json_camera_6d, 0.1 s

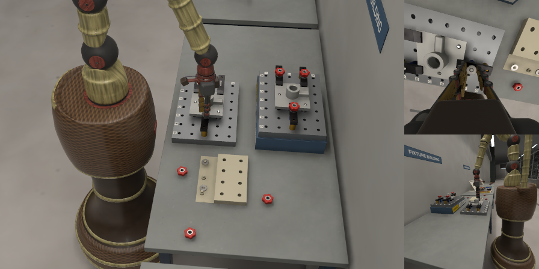R 14 -93 1847, 0 67 75, 18 73 -66, 26. Base. Camera 1427, 0 -67 -74
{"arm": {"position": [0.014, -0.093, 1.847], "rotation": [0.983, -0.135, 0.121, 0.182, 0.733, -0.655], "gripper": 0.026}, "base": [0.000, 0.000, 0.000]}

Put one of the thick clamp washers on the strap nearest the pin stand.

{"arm": {"position": [0.014, -0.092, 1.848], "rotation": [0.983, -0.135, 0.121, 0.182, 0.734, -0.655], "gripper": 0.017}, "base": [0.000, 0.000, 0.000]}
